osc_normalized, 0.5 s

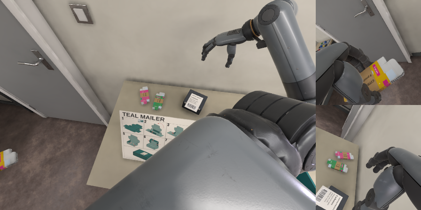R 316 -514 1188, 0 1 -100, 93 38 0, 84, tips 17 -4 124, 28 96 125, 6 98 124, -17 97 121. L 468 331 1125, 1 0 -100, -99 14 -1, 54, tips 17 -12 124, 27 -82 125, 6 -82 125, -16 -82 121. Base. Head -38 59. Camera 103 -42 1580, 41 -32 -86, -61 -79 0

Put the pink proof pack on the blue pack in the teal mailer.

[0.408, 0.321, -0.412, -0.005, 0.000, 0.287, -0.75, 0.000, 0.000, 0.000, 0.000, 0.000, 0.000, 0.000, 0.000, 0.000, 0.000, 0.000, 0.000, 0.000, 0.000, 0.000, 0.000, 0.000, 0.000, 0.19, 0.000, 0.000, 0.000, 0.000, 0.000, 0.000, 0.000, 0.000, 0.000, 0.000, 0.000, 0.000, 0.000, 0.000, 0.000, 0.000, 0.000]
